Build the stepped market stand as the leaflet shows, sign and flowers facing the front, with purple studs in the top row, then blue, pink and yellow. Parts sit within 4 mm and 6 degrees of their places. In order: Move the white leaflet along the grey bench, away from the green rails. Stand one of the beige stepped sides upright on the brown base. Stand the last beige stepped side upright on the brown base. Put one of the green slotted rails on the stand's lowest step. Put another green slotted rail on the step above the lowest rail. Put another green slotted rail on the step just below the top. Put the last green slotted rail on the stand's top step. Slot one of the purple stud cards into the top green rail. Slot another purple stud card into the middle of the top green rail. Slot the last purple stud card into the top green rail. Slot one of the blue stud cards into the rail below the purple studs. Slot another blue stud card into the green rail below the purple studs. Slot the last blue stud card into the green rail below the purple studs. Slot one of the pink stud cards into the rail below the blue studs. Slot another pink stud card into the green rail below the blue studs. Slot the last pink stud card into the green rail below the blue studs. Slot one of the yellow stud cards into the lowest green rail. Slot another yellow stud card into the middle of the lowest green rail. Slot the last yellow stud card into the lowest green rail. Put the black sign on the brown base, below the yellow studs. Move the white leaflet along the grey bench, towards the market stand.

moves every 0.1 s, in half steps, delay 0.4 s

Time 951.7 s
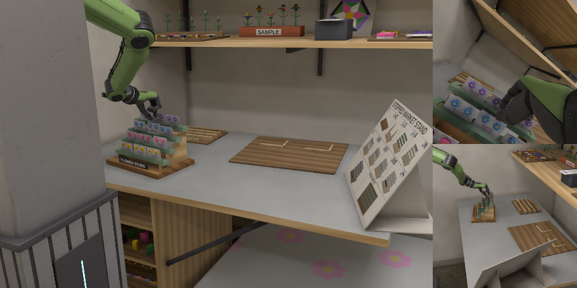C517 R438589643526590534556457571000t520534625i521557625m506534578r490533567e444506564

hold
R500502500
R500514500e500516500
R500528498e500528502
R498532500e500532502
R498520500e500520502
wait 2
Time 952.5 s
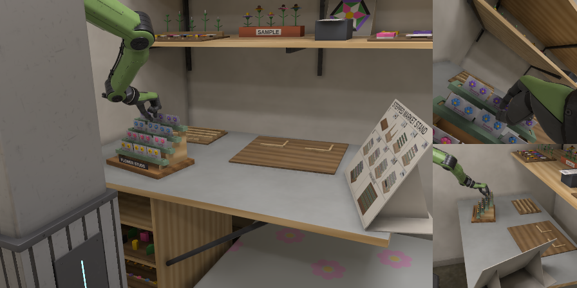C517 R438590643526590533556457571000t520534625i521557625m506534578r490533567e444508564

hold
hold
hold
R498502498
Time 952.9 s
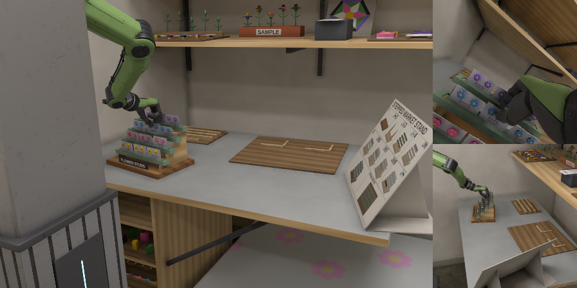C517 R437594643526590534556457571000t520534625i521557625m506534578r490533567e444513564

R497504496
R495504495
R495502495500500500500
R495502497
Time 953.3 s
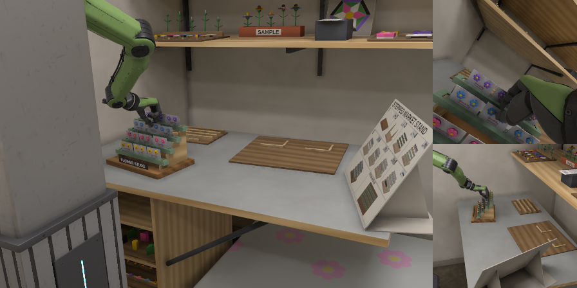C517 R437594643526590534556457571000t520534625i521557625m506534578r490533567e444512564

R497502496
hold
R500498498
R500492498502500500500
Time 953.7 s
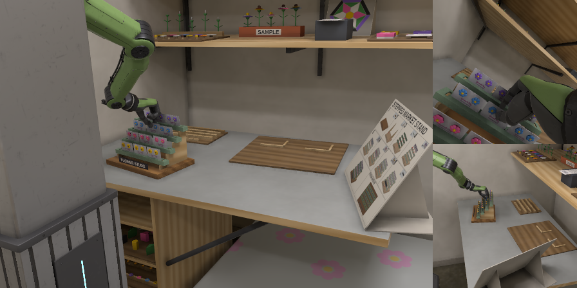C517 R437595642526591533556458571000t520534625i521557625m506534578r490533567e444513564

R498486498504500499500
R497480496505498497500
R494476491505498497500
R487474486507498496500
